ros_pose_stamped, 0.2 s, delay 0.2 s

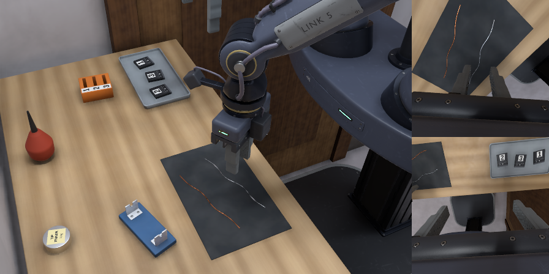R 431 -114 234, 0 0 -100, 0 -100 0, 110. L 456 113 66, 0 0 -100, -84 -54 0, 32. Camera 728 575 631, -30 -66 -69, -91 41 1
right_pose: {position: {x: 0.4306, y: -0.1143, z: 0.2340}, orientation: {x: -1.000, y: 0.000, z: 0.001, w: 0.000}}
right_gripper: {position: 0.1100}
left_pose: {position: {x: 0.4558, y: 0.1129, z: 0.0661}, orientation: {x: -0.879, y: 0.477, z: 0.002, w: 0.002}}
left_gripper: {position: 0.0320}

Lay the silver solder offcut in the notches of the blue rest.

right_pose: {position: {x: 0.4304, y: -0.1142, z: 0.2340}, orientation: {x: -1.000, y: 0.000, z: 0.001, w: 0.000}}
left_pose: {position: {x: 0.4557, y: 0.1131, z: 0.0603}, orientation: {x: -0.874, y: 0.485, z: -0.001, w: 0.001}}
